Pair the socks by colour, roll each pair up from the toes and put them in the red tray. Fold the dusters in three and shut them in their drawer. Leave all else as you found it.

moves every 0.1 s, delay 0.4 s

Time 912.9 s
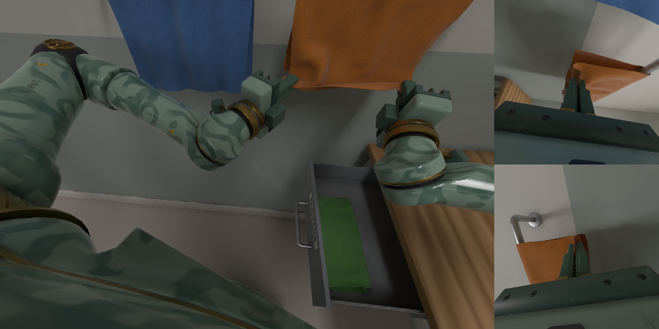C554 R579551333540497592502600503002e613534243 L521551339568497573498400497003e419540329 E526554

R501490497486500503500e499476495 L499490497487498506500
R501489497487500503500e499476494 L499490497487498507500
R501489496487500503500 L499490496488498507500
R501489496486500503500 L499489496488498507500
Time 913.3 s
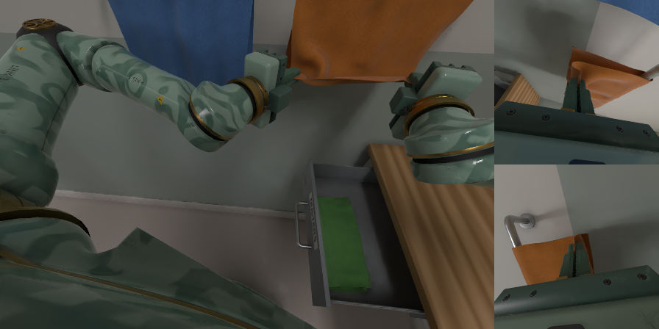C554 R579547332538517591496599483002e614525240 L521547338566517574508401515003e420533330 E526554

R501489496486500503500 L499489496487499506500
R500489495486500503500 L499489495486499506500
R500489494486500503500 L498489495487499507500e503474495
R500488493486500503500 L498488495487499507500
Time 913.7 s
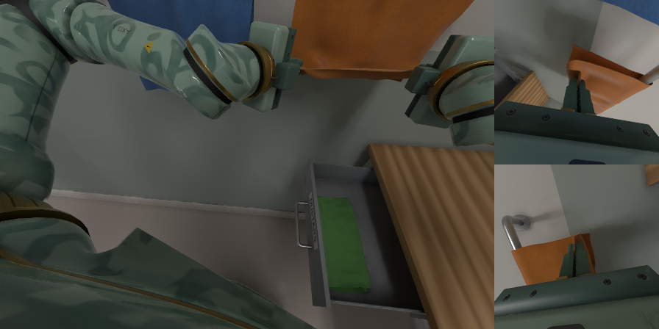C554 R579542330536536586491593465002e613515238 L520542337561536571516407533003e422524329 E526554

R500487492486500504500 L498487494487499507500
R499488492485501504500 L498488493487499506500
R499488491486501503500 L498488492487499506500
R499488489487501503500 L497488491487500506500
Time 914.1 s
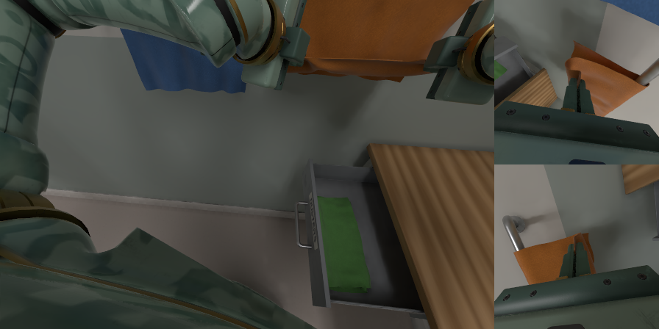C554 R579538328533554577487584447002e612508236 L520538335556554563524417550003e422514327 E526554

R499487487487501503500 L497487490488500506500
R498488484488501503500 L497487488489498507500
R496489482489500504500 L497488487490496507500
R495488475489501504500 L495488482491496507500
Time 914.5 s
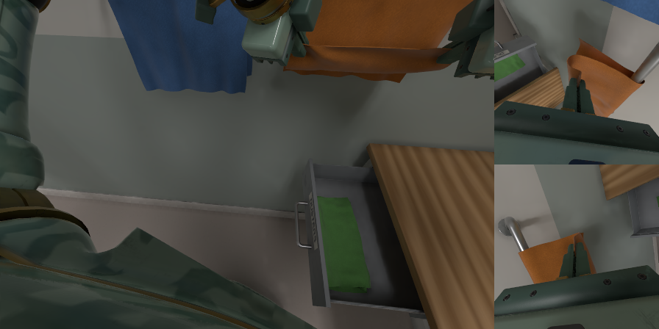C554 R578533324530570565483571431002e609501235 L519533332550570552530430565003e424507325 E526554

R494487468490502504500 L493488477492497507500
R491489463491503504500 L491488474493498507500
R490491461492503504500 L491490473494498507500
R490495463493503504500 L491494475495498507500
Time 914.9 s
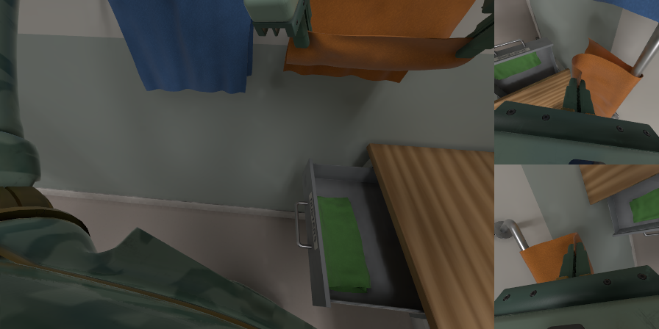C554 R576528316525582552479557421002e606495233 L518528326540581542534444575003e427499322 E526554

R491498467495502503500 L492498478496498506500
R491500471496502503500 L493499480497498505500
R491500474497502503500 L493499483498497504500
R491500477498501503500 L493500485499497504500
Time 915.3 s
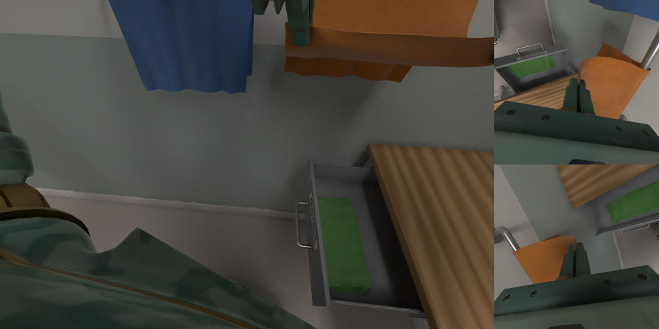C554 R572524301522588542473547416002e606489225 L514524315531588536536454581003e429490317 E526554

R492500479499500503500 L493500487500496504500
R494500482499500502500 L494500488501496504500
R494500485499500502500 L496499490501496504500
R495500488500499502500 L497499492500495504500
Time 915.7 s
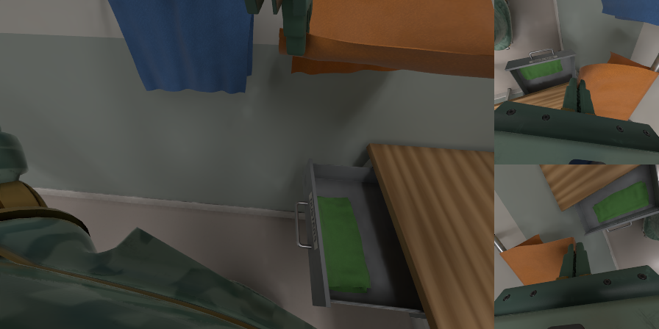C554 R568524290519590539470543415002e607487219 L511524308524591535536458583003e431484313 E526554

R496500491500499502500 L497499494500495503500
R498500494 L498500496501497502500
hold
hold
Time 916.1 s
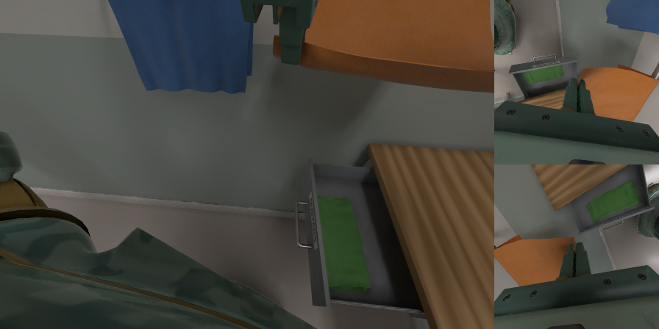C554 R565524284516591539469541414002e608487215 L509524304517591537533460585003e433480309 E526554

hold
hold
hold
hold
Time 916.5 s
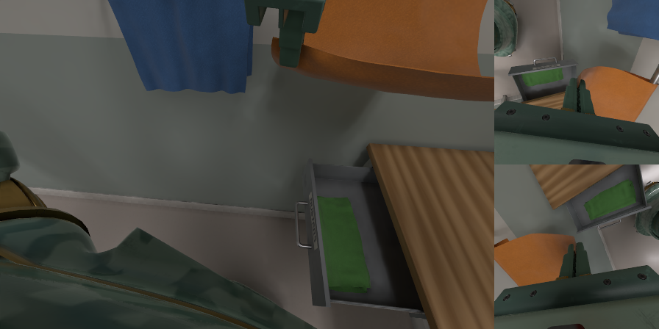C554 R564524282514591538469541414002e608487214 L508524303514591538531459586003e433478307 E526554

hold
hold
hold
hold
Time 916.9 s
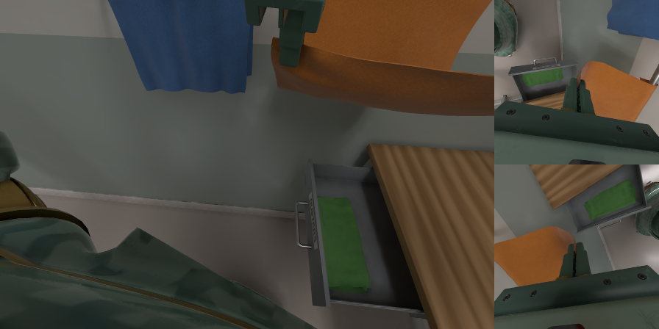C554 R564524282514591538469541414002e608487214 L508524303514591538531459586003e433478307 E526554

hold
hold
hold
hold
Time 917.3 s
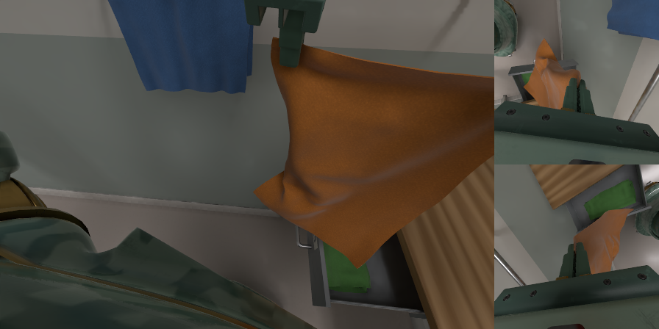C554 R564524282514591538469541414002e608487214 L508524303514591538531459586003e433478307 E526554

hold
hold
hold
hold
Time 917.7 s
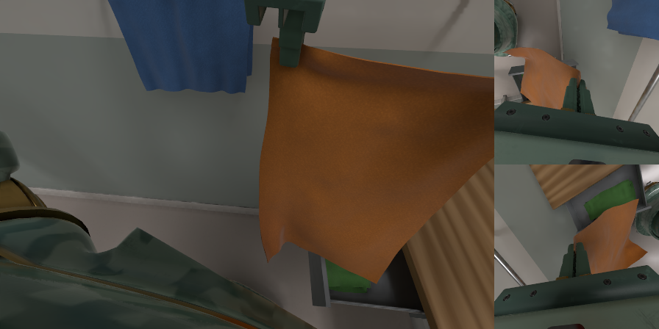C554 R564524282514591538469541414002e608487214 L508524303514591538531459586003e433478307 E526554

B500500497
B500500489
B500500480
B500500472
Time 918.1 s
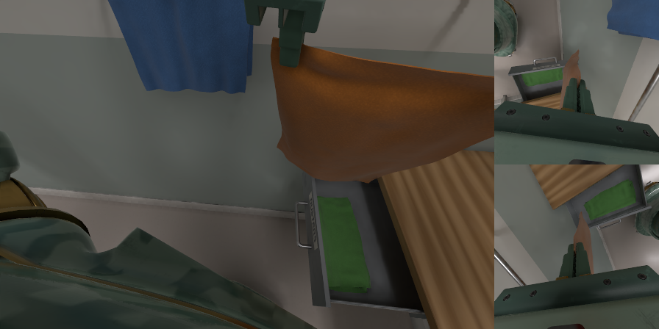C554 R564524282514591538469541414002e608487214 L508524303514591538531459586003e433478307 E526554

B500500464
B500500456
B500501448
B500501441
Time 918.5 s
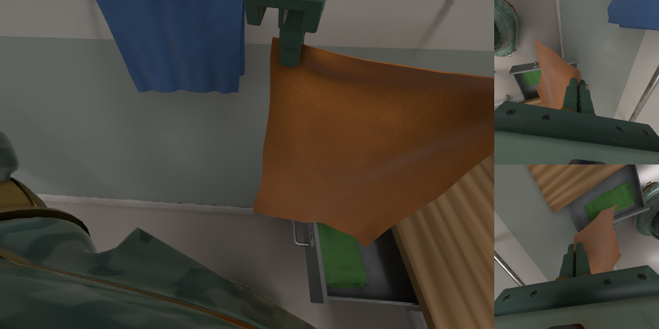C554 R564524282514591538469541414002e608487214 L508524303514591538531459586003e433478307 E526554

B500500435
B500500430
B500500426
B500500421
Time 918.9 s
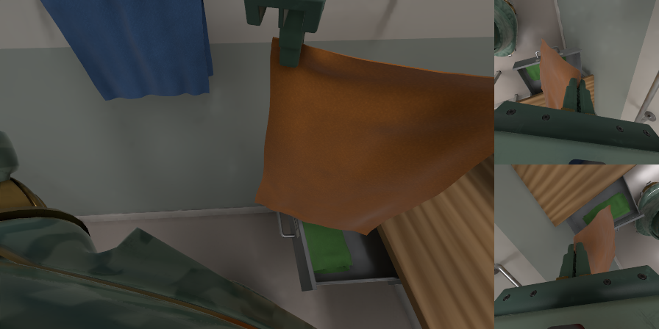C554 R564524282514591538469541414002e608487214 L508524303514591538531459586003e433478307 E526554

B499500418
B499501416
B500501415
B500500415
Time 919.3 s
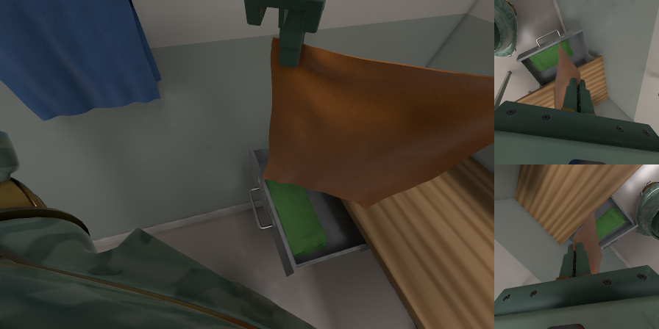C554 R564524282514591538469541414002e608487214 L508524303514591538531459586003e433478307 E526554

B500500416
B500501417
B500501419
B500500422
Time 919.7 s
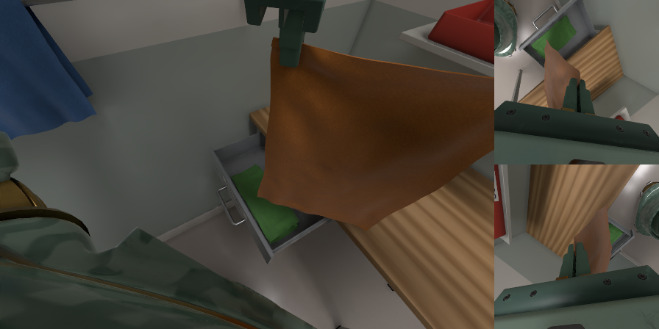C554 R564524282514591538469541414002e608487213 L509524303514591538531459586003e434478307 E526554

B500500428
B500500432
B500500438
B500500444
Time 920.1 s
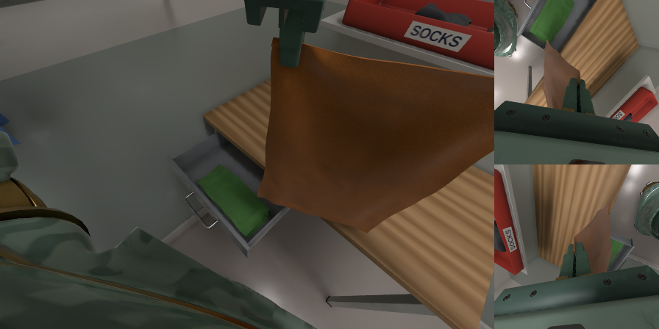C554 R564524282514591538469541414002e608487214 L509524303514591538531459586003e434478307 E526554

B499500451
B499500458
B500501466
B500501475
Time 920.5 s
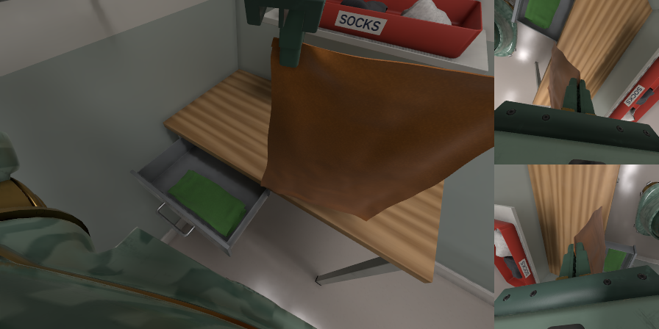C554 R564524282514591538469541414002e608487214 L508524303514591538531459586003e433478307 E526554

B500500484
B500500492
hold
hold
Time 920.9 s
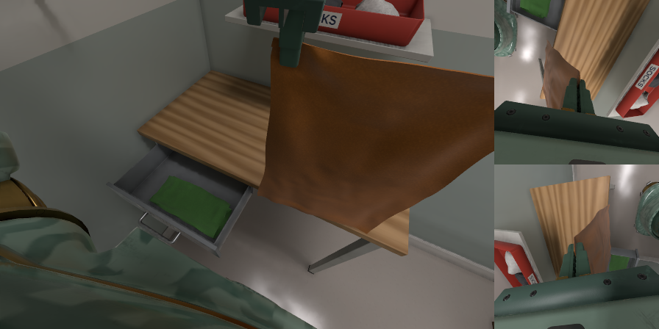C554 R564524282514591538469541414002e608487214 L508524303514591538531459586003e433478307 E526554

hold
hold
hold
hold
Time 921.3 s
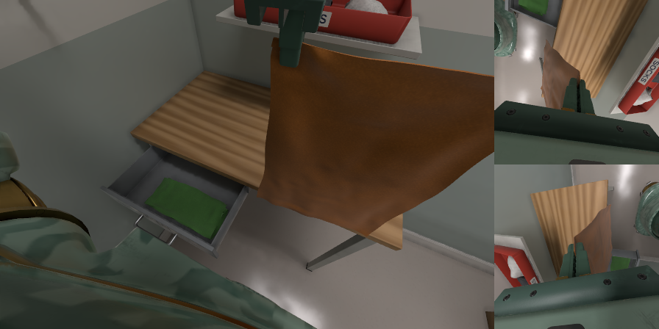C554 R564524282514591538469541414002e608487214 L508524303514591538531459586003e433478307 E526554

hold
hold
hold
hold
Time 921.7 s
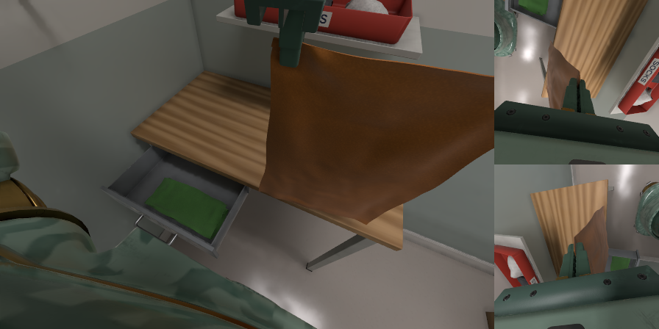C554 R564524282514591538469541414002e608487214 L508524303514591538531459586003e433478307 E526554

hold
hold
hold
hold
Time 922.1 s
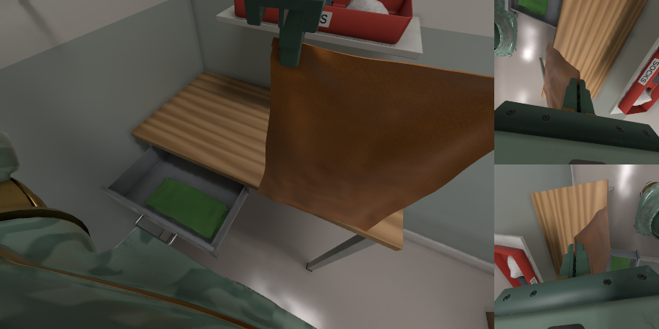C554 R564524282514591538469541414002e608487214 L508524303514591538531459586003e433478307 E526554

hold
hold
hold
hold
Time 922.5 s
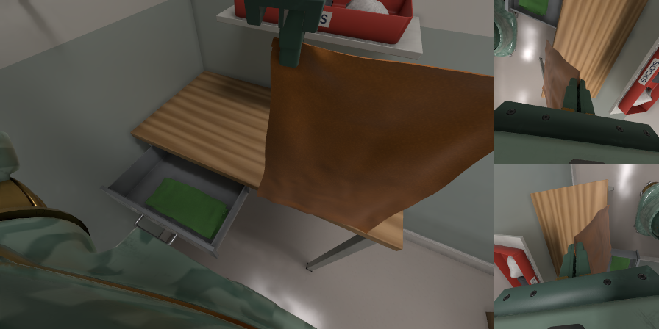C554 R564524282514591538469541414002e608487214 L508524303514591538531459586003e433478307 E526554

hold
hold
hold
hold
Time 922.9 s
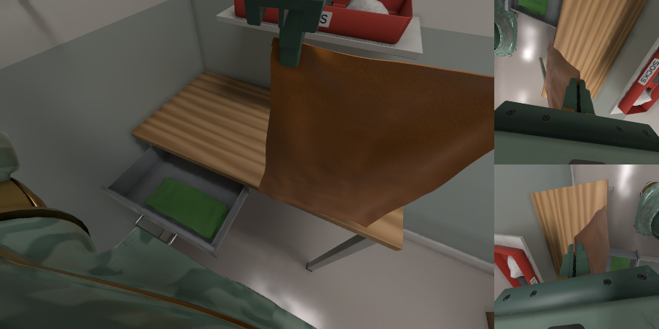C554 R564524282514591538469541414002e608487214 L508524303514591538531459586003e433478307 E526554

hold
hold
hold
R496501497500502500500 L497502501500502500500
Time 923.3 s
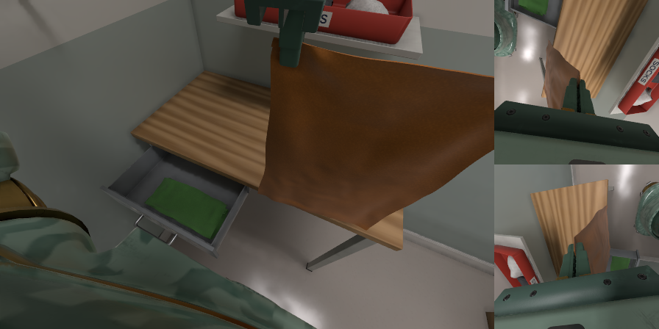C554 R564524282514591538469541414002e608487214 L508524303514591538531459586003e433478307 E526554

R493503494500504500500 L495504502500504500500
R489505492500506500500 L492506503500505500500
R487508491500507501500 L491508503500506500500
R486512491499507501500 L491512504499507500500
R487515492499506501500 L492516504499507501500
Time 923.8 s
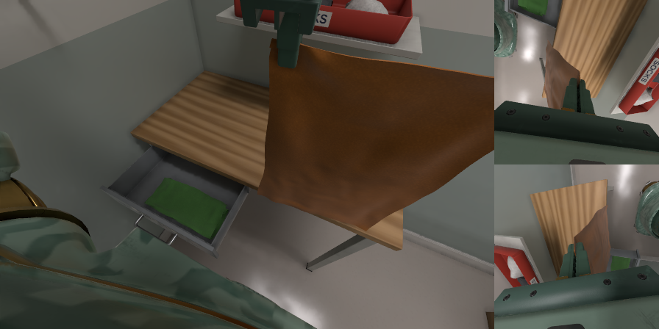C554 R563525281515591538467541415002e607486214 L507525303515591538534459585003e432479308 E526554

R491520494498504501500 L494520503498504501500
R496525497496502502500 L497525501496502502500
R500532500494500503500 L500532501494501503500
R501537502494500503500 L502536503494500503500
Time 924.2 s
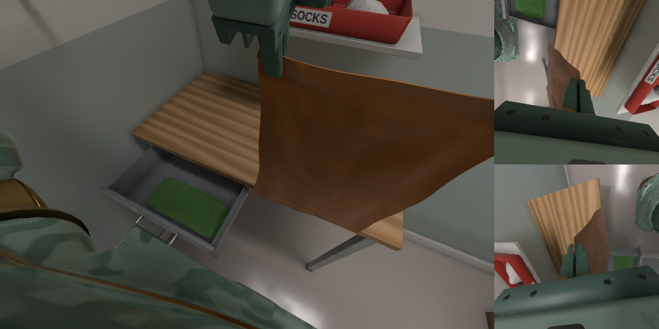C554 R557530278518592536458540418002e604482215 L504530305518592535542460582003e428485313 E526554

R503536505496500502500 L503536506496500502500
R504534508 L504534508
R506531512 L506532512
R509531517502500500500 L509531517501500499500
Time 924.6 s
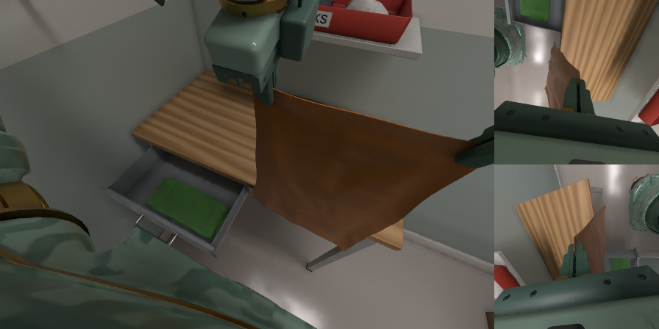C554 R557543278516595528455532417002e606486221 L504543306515595529544467584003e429492318 E526554

R511530521 L511529521502500499500
R512529523502499499500 L512529523502500499500
R512528523503499499500 L512528522502500499500
R511529522503500499500 L511529522503500498500
